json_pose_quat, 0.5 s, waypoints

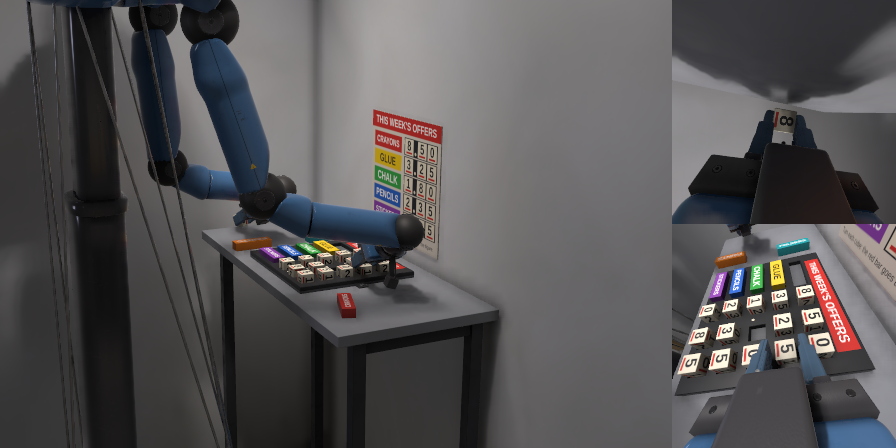R 471 -130 48, 0 86 -52, 100 0 0, 39. L 362 410 36, -20 83 -52, -97 -24 0, 29. Base. Camera -472 -1948 663, 42 87 -25, 90 -43 1
{"right": {"position": [0.471, -0.130, 0.048], "rotation": [0.347, -0.614, -0.617, -0.349], "gripper": 0.039}, "left": {"position": [0.362, 0.410, 0.036], "rotation": [0.304, -0.686, 0.537, 0.386], "gripper": 0.029}, "base": [0.000, 0.000, 0.000]}

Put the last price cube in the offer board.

{"right": {"position": [0.444, -0.166, 0.087], "rotation": [0.309, -0.656, -0.619, -0.302]}, "left": {"position": [0.411, 0.343, 0.072], "rotation": [0.322, -0.725, 0.492, 0.357], "gripper": 0.024}}
